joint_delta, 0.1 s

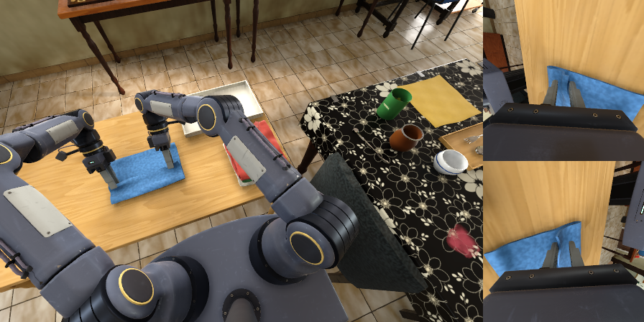R joints -21 90 14 34 -10 98 -55, 469 103 31, -61 4 -79, -79 -1 61, 22. L joints 21 63 15 66 -32 91 -81, 456 301 31, -61 -6 -79, 79 1 -62, 22. Torso joints 510. Base. Camera 36 -20 726, 45 -16 -88, -33 -94 0

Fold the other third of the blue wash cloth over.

R498510500472500517496500 L497507500483500509496500 B500500500
